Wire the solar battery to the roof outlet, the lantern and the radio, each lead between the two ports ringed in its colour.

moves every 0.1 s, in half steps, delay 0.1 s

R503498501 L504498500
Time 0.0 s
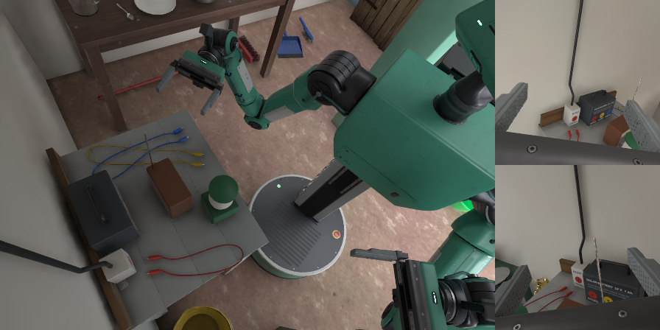C562 R485646357459507409409496541110e554722412 L567619252401507511511503599110e647703235

R503496492504498498500
R504492476510496493500 L503498501
R503490461518494491500
R500492451524490490473
R504500440528486489500
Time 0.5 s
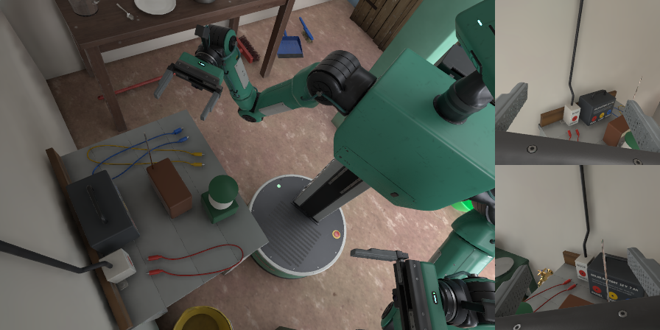C562 R485645351463519409407497537110e547718417 L567619252401507511511503599110e647703235

R513510431531486490460
R525522423532486489461
R533532422531486487461
R541536429531490487500
R550536438532494489500
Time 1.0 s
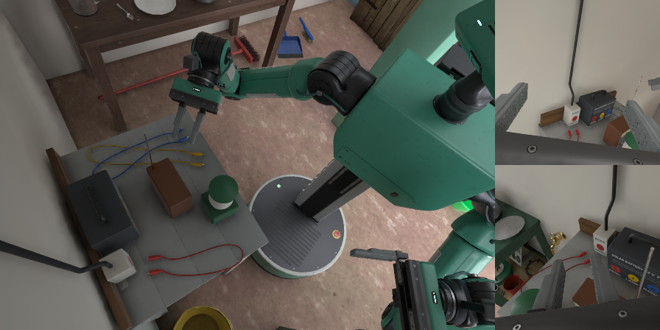C562 R490651330479549415403499524030e526701426 L567619252401507511511503599110e647703235

R554544456531498490500
R555556471527502491500e470464503
R551550482520504495500
R541532489513506498500
R529514495507504501500
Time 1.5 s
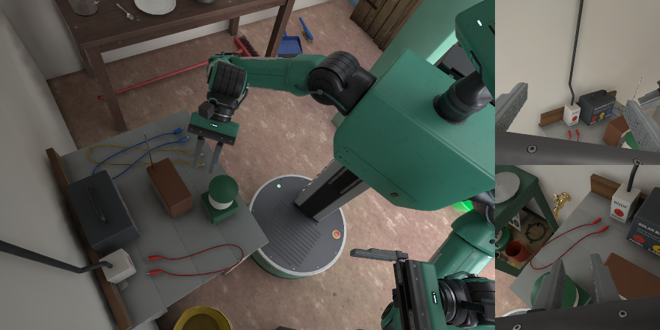C562 R503664321482570430403501526030e515688428 L567619252401507511511503599110e647703235

hold
hold
R503498501
hold
R504498500
R506496499
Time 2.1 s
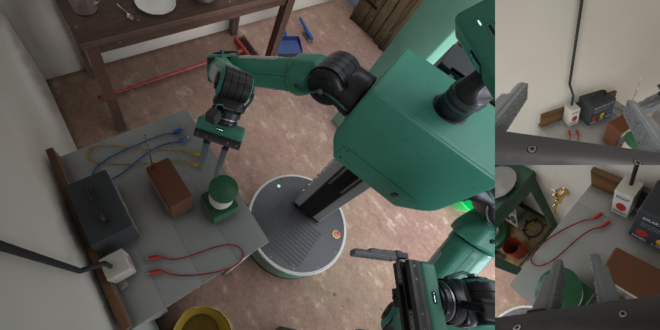C562 R505665320481571432404500527030e514686428 L567619252401507511511503599110e647703235

hold
hold
hold
B499498500
B497491500
R504498503 B494482500
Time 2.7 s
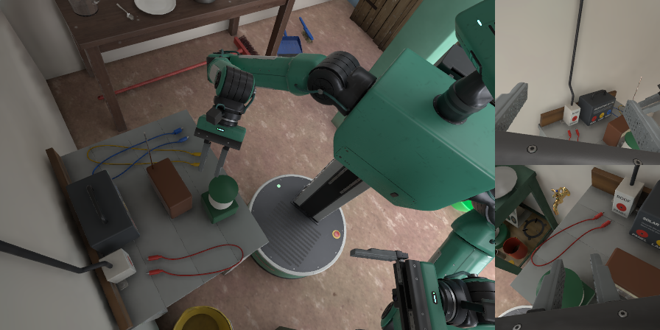C562 R505665320481571432404500527030e513686428 L567619252401507511511503599110e647703235

B490473500
B487465500
B485459500
B483453500
B481447501
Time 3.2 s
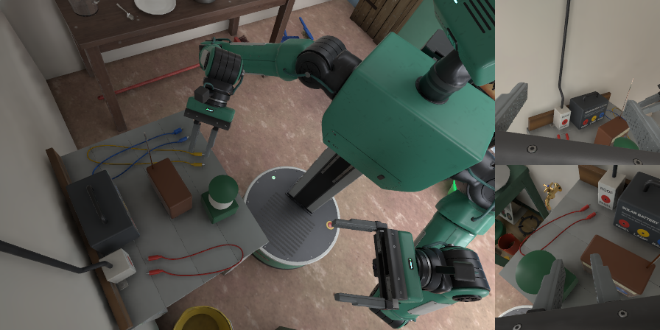C562 R496665338481571432404500527030e502686449 L557619269401507511511503599110e636703255

B480443501
B478439500
B477437500
B477436500
B478437500
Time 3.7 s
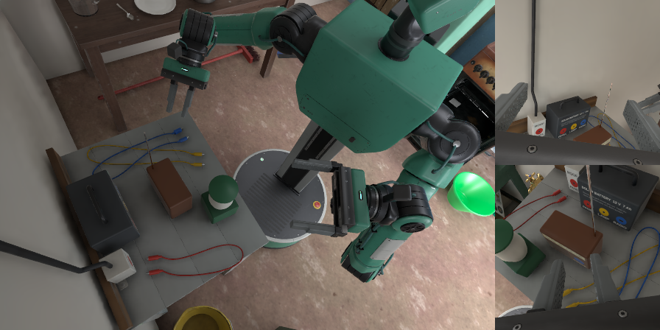C562 R480665365481571432404500527030e488686473 L541619297401507511511503599110e622703280

B479439500
B480443501
B481447500
B482452500
B485458500
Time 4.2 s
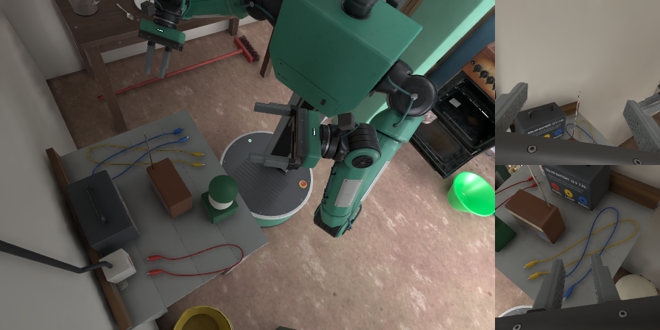C562 R461665398481571432404500526030e467686508 L522619329401507510511503599110e602703315

B488465500
B490473500
B493482500
B496490500
hold
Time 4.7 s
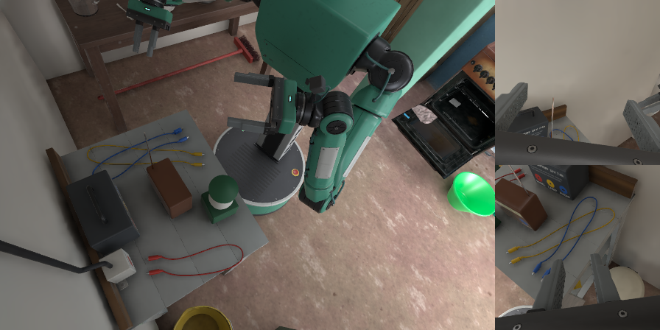C562 R453665412481571432404500526030e460685519 L514619343401507510511503599110e595703327

hold
hold
hold
hold
hold
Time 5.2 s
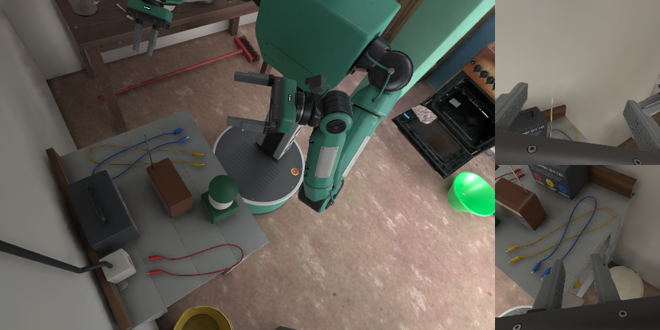C562 R453665412481571432404500526030e460686520 L514619344401507510511503599110e594703327

hold
hold
L496516495497504495500
L486536494494510487500
L478554491490516480500
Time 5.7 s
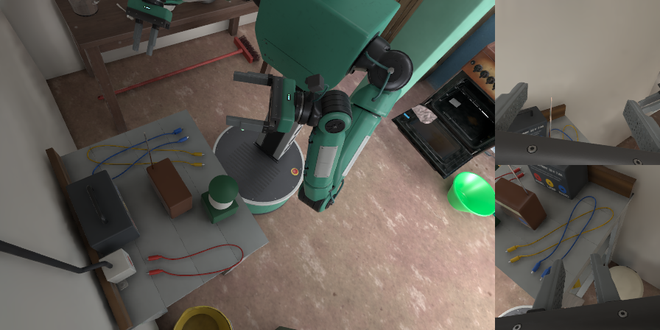C562 R453665412481571432404500526030e460686520 L513620344401509512512504599110e595703327

L473564486489518477500
L472570483489520474500
L471570481489522474500e510488484
L471570481488522475500e502486486
L471570481487522473495e497480481
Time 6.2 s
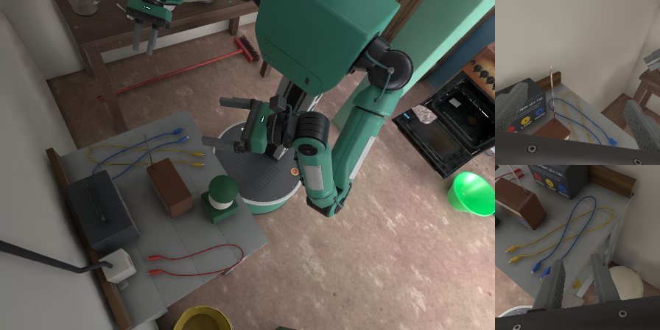C562 R453665412481571432404500526030e460686520 L504640339411534528533509594110e601700322

L472568480487522473500e492476479
L472568478486522476495e487474482
L472568478486522476500e482474482
L472566478483522475497e478470482
L472566478483522475500e472468485
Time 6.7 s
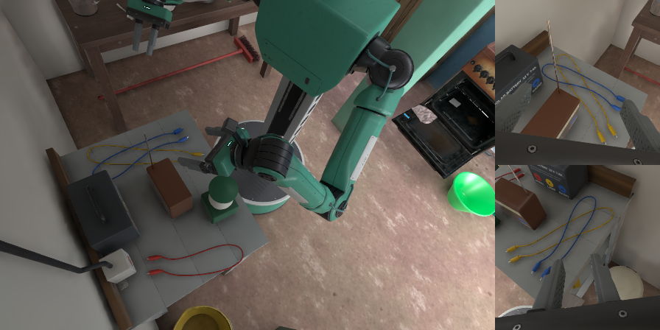C562 R453665412481571432404500526030e460686520 L495658334427557539553510584102e598695318

L473564477484520477500e470468488
L474562479481520476500e466468490
L476560478481520476500
L478558477484520477500
L479554479484520477500
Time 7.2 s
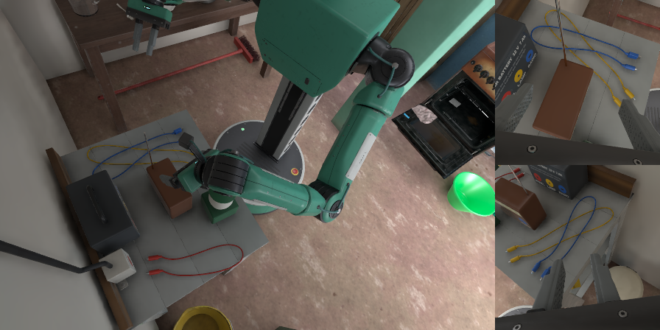C562 R453665412481571432404500526030e460686520 L486678327455580540573507568099e587684314

L480554487482520477500
L483554493486516480500
L489546501491510487500
L495536507495504494500
L499520507
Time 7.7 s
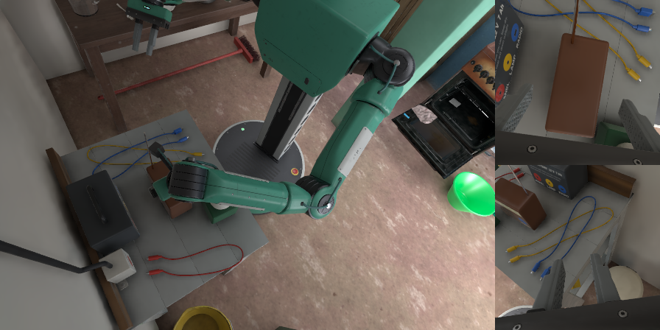C562 R452665412481571432404500526030e460686520 L481692324475590536583500556099e580679315

hold
hold
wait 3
L504496500
hold
hold
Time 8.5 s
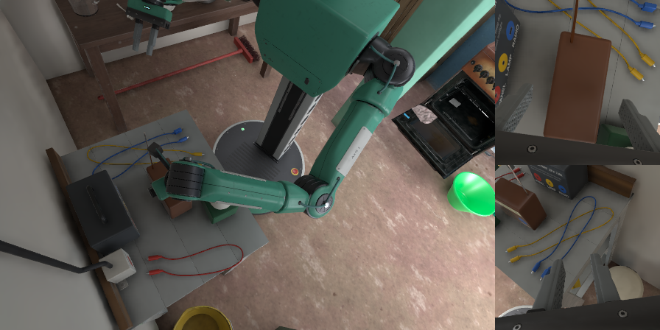C562 R453665412481571432404500526030e460686520 L481694325476591535583500556099e580679315

hold
L500516509e496512511
L498536519e497522517
L497544521e499524516
L496546520
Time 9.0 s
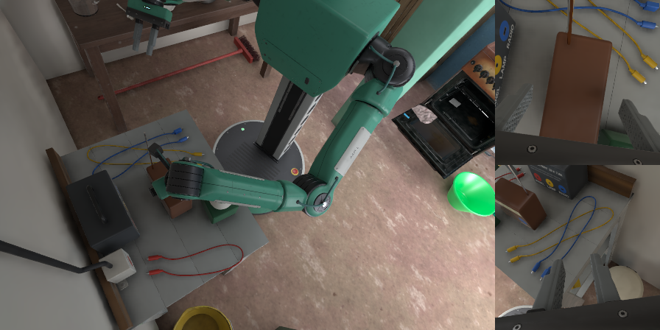C562 R453665412481571432404500526030e460686520 L480700327476591535583500556099e580682317

L496538515
L496526511
L500514504
hold
L503498501
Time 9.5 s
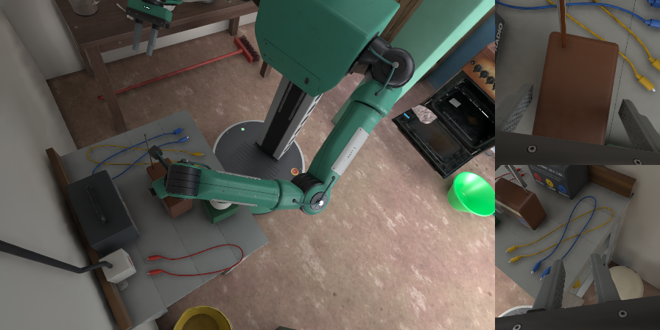C562 R453665412481571432404500526030e460686520 L478708330476591535583500556099e580686320

L503498501500500500469
hold
hold
hold
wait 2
L510496497500500500504
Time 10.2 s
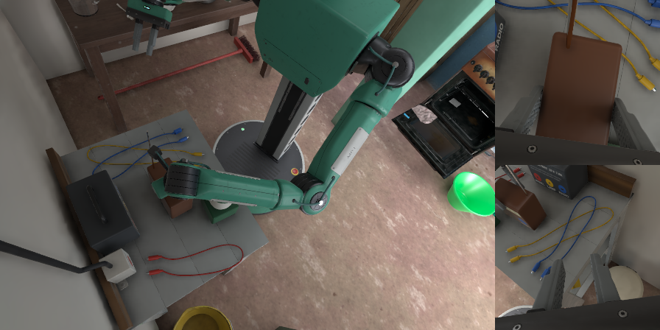C562 R453665412481571432404500526030e460686520 L478708330476591535583500556075e580686319

L515492490
L521492483
L523492480
L523492480
L523492482
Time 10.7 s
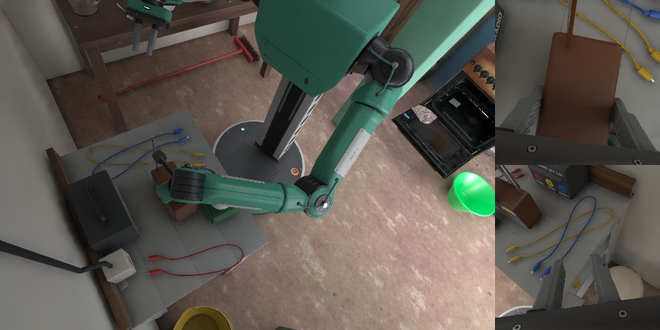C562 R453665412481571432404500526030e460686520 L483708326476591535583500556075e584686317

L520496486
L516498488
L510500493
hold
hold
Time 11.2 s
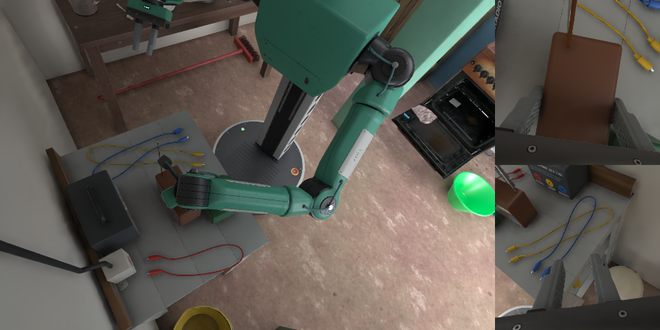C562 R452665412481571432404500526030e460686520 L485708324477591535583500556075e586686316

L503498501
hold
hold
L504498500
L503498501500500500500
R503498501
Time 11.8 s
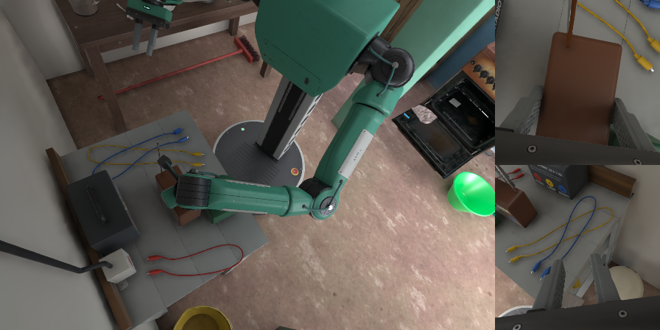C562 R452665412481571432404500526030e460686520 L485708324477591535583500556075e586686316

hold
hold
L503498501498500501523
hold
hold
L504498500
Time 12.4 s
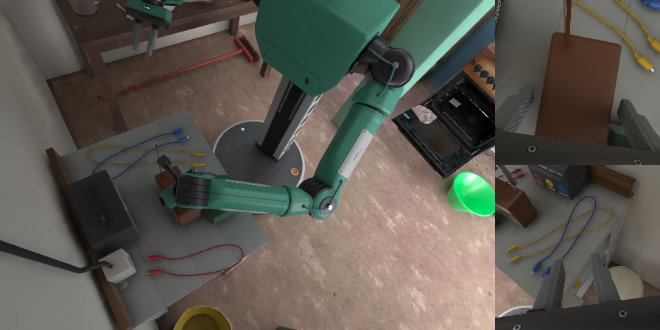C562 R452665412481571432404500526030e460686520 L485708324477591534583500556098e586686316

L504494500501500502500
L508480494
L512466488
L513456485
L510456484
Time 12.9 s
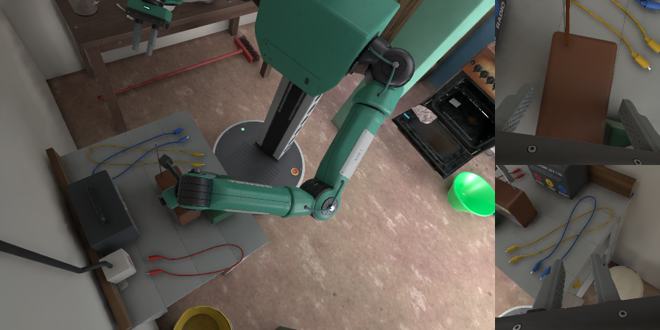C562 R452665412481571432404500526030e460686520 L486704323476591535583500556098e586685315

L508462480500494500500
L504470476499486498500
L496482469498478496500
L488492461498470496500
L484496459498464496500
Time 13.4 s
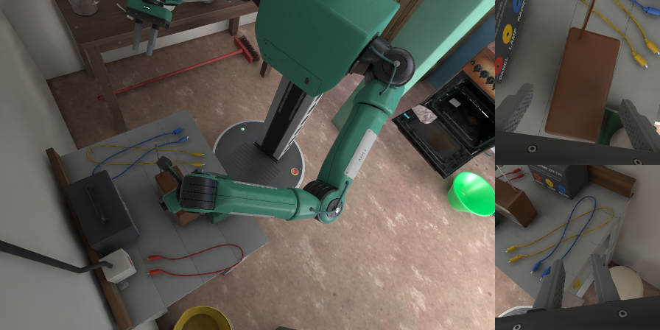C562 R452665412481571432404500526030e460686520 L487695316474591532576499565098e586680312

L483498457498462496482e488494503
L484500454498464496500e487496504
L485504452498464496471
L487508451498464496500
L488510452498464496479
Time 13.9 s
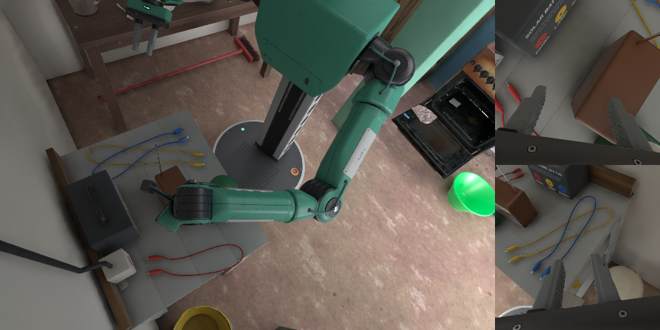C562 R452665412481571432404500526030e460686520 L481695304469593521550497587060e584678312

L489514454498464496500
L491520455497464495487
L492524457497464495500
L492526457497464495500
L495530458496464493500
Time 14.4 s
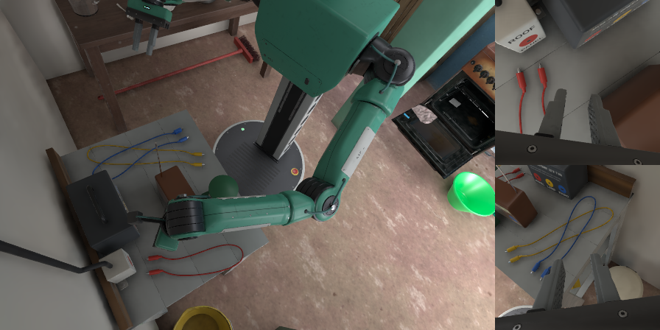C562 R452665412481571432404500526030e460686520 L478701291468594509516497599026e581675312

L496534460496464493500
L494542465497468495500
L493548472497474495500
L495544485496484495500e478506519
L496534495497494499500
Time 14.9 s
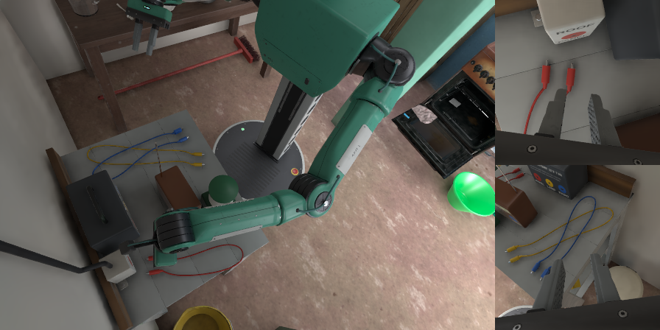C562 R452665412481571432404500526030e460686520 L475712280474596498485498599026e576674314

L499518498
L502504499
hold
hold
hold
Le503482488
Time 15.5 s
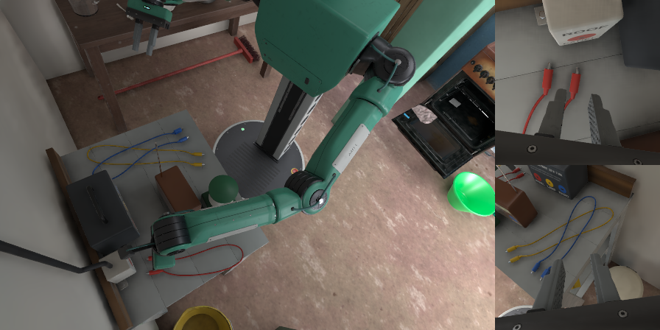C562 R452665412481571432404500526030e460686520 L474717279474597496482500598026e574676316

Le508466476
Le509458473
Le506458475
Le505456478
L503496501500500500500e502454481
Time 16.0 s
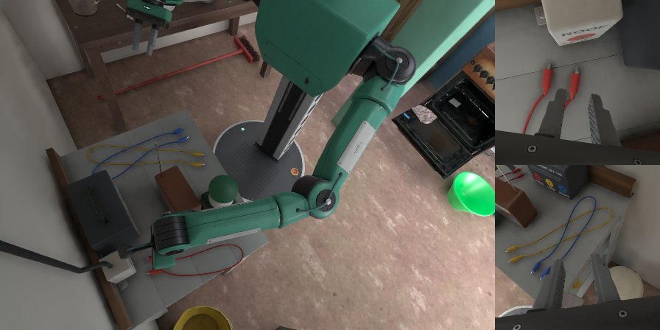C562 R452665412481571432404500526030e460686520 L474717279475597496482500598026e577668310

Le499454485
Le497456488
Le495454489
Le494454492
L504496498e488456495
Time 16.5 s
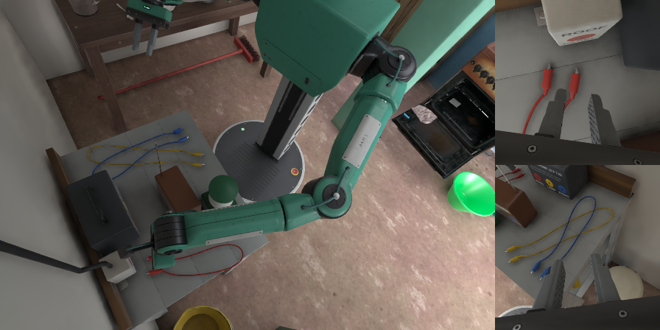C562 R452665412481571432404500526030e460686520 L474717279475597495482500598026e578655305

Le493472499
hold
hold
hold
L499518498
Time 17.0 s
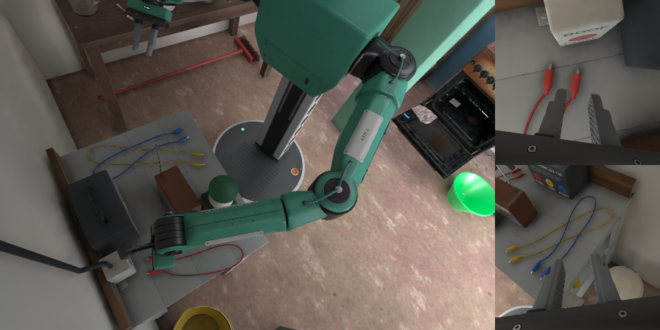C562 R452665412481571432404500526030e460686520 L474717279475597496482500598026e578648304

L494538496
L492546497
L492548497498498501500
L495540498
L497528499
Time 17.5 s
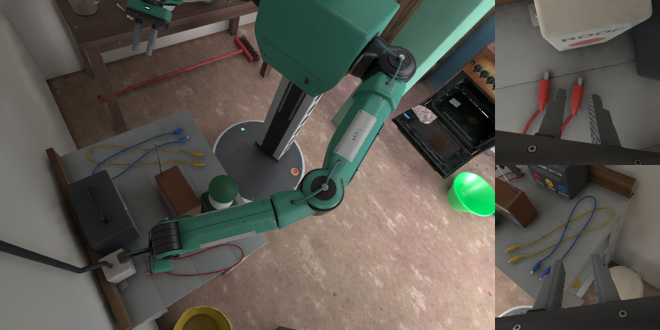C562 R452665412481571432404500526030e460686520 L472728278475597495481500598026e573654308

L500512500
hold
L503498501500500500474
hold
hold
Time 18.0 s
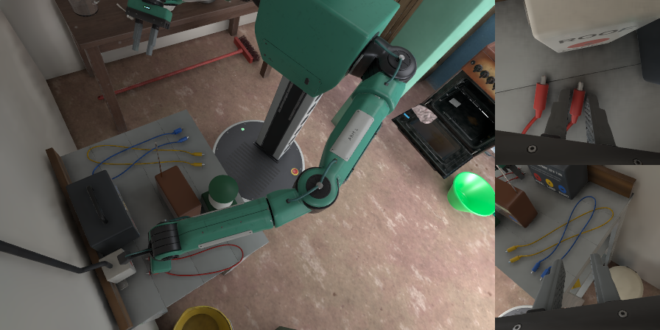C562 R452665412481571432404500526030e460686520 L471731278475597495481500598012e571656310

hold
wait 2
L506478504
L510454506
L509430513499494503500
L506420526501488506500
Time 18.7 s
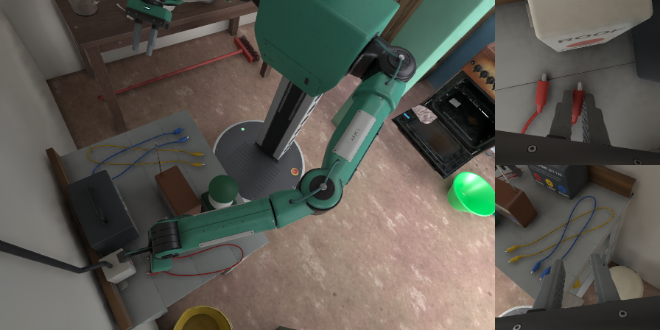C562 R452665412481571432404500526030e460686520 L472726279475597495481501598011e573653308

L499416538503482510500
L491416549503476512500
L486418554503474512500
L483424555503476510500
L479450566501476511500
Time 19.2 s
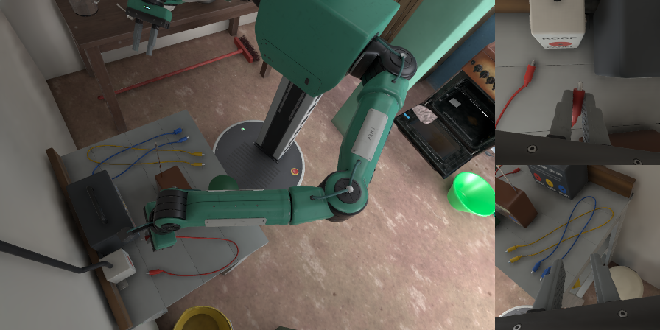C562 R452665412481571432404500526030e460686520 L470704290467594490463497593011e580642302

L480486572500476509500
L491524563501482506500
L503550543504490505500
L506554522
L502540508
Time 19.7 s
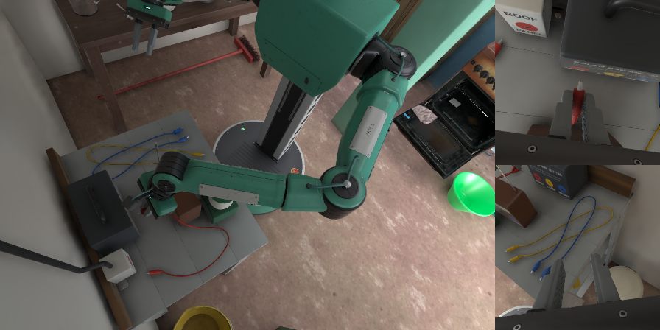C562 R452665412481571432404500526030e460686520 L466703306463592486447492585011e578642303

L501520502
hold
hold
L503496501
L502498499
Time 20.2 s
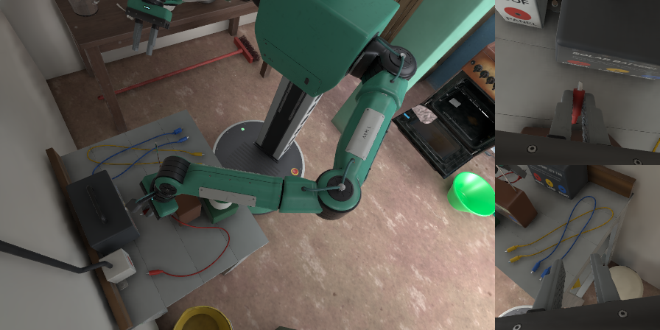C562 R452665412481571432404500526030e460686520 L466709307463592486447491585011e578645304

L495508498504502494500
L488522495507502488500
L487536491508500485500
L488544493508502485500
L493540495506502490500
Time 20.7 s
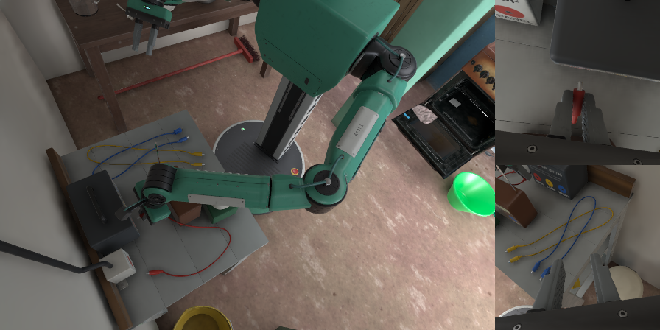C562 R452665412481571432404500526030e460686520 L463716305472596492448492585011e572647308

L496530497503500496500
L502514499
hold
hold
hold
hold
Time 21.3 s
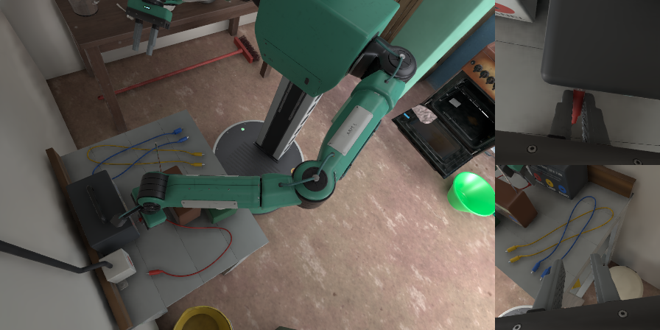C562 R452665412481571432404500526030e460686520 L462721305475597494448492585011e567651311

L499498498
L496500495
L494500496
L494498496
L496496495
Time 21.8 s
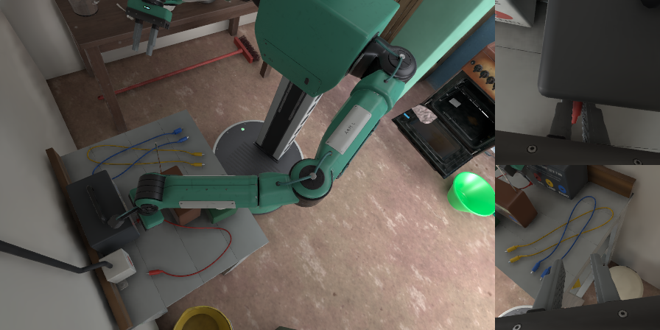C562 R452665412481571432404500526030e460686520 L460722304475597494448492585011e566652313

L496496495
L492496493
L489496492
L488496493
L487496491
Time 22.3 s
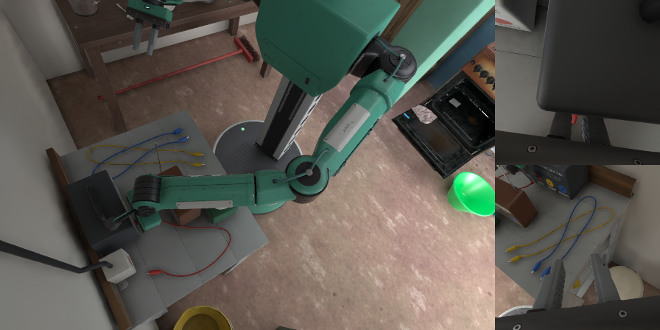C562 R453665412481571432404500526030e460686520 L459722303476597495447492585011e563652315

L485496492
L484496490
L485496492
L500498500500500500500
L500498500499500503500
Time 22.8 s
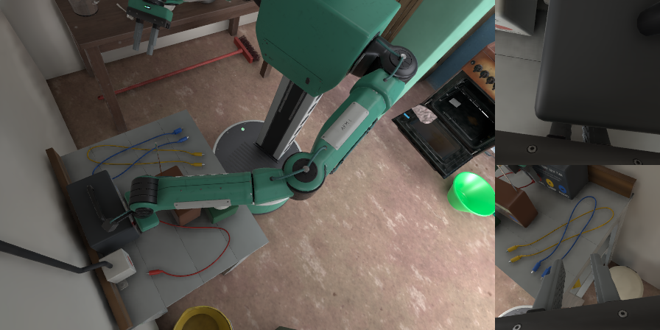C562 R453665412481571432404500526030e460686520 L458722302477597495447492585011e561652316

hold
hold
hold
hold
L499496503498500505500
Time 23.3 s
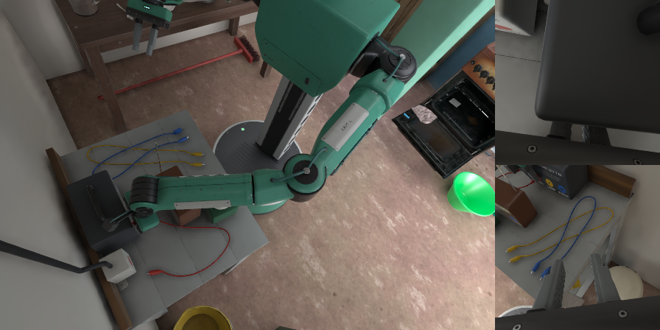C562 R452665412481571432404500526030e460686520 L458722302477597495447492585011e562652316

hold
L502496504
hold
hold
hold
L499496503501500502514
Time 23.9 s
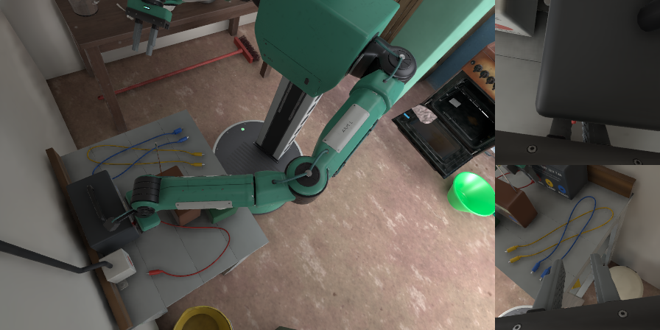C562 R452665412481571432404500526030e460686520 L458722302475597494447492585011e563652314

hold
hold
hold
L504494498
L509478500
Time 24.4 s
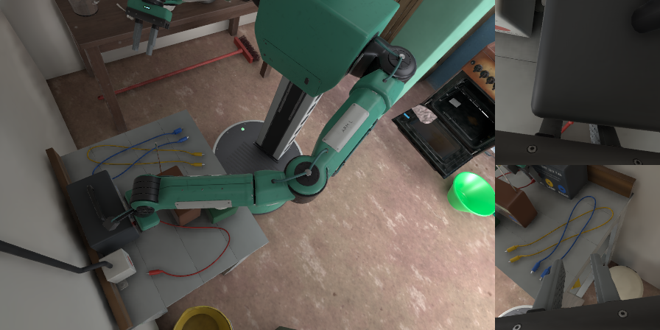C562 R452665412481571432404500526030e460686520 L457722303474596494447491585025e563652315

L515460499497502504500
L522454487493506512500
L530460474490512520500
L541470460488516526500
L546480449488516526500
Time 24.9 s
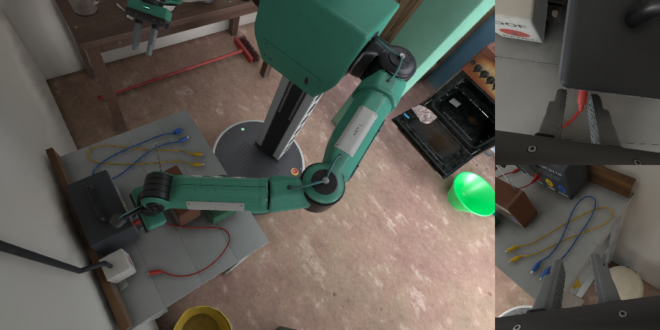C562 R452665412481571432404500526030e460686520 L462713300466593490452491587025e573648307

L554488438487516524500
L558492432487518524500
L559500433487518524500
L556508437487518524500
L551512441486518527500
